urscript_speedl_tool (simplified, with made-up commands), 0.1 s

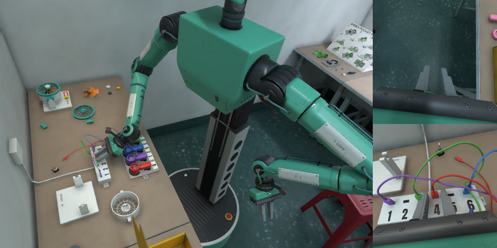R -337 1070 841, -75 56 -34, -42 -1 91, 25. L 400 932 493, 20 84 -51, -93 1 -36, 22. Base. Camera 1126, 7 69 72, 100 -9 0

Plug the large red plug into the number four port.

right: speedl(in_tool([0.010, 0.003, -0.057, -0.15, -0.14, 0.13]), a=5)
right: rq_move(197)
left: speedl(in_tool([0.000, 0.000, 0.000, 0.00, 0.00, 0.00]), a=5)
left: rq_move(204)
set_base([0.000, 0.000, 0.00])
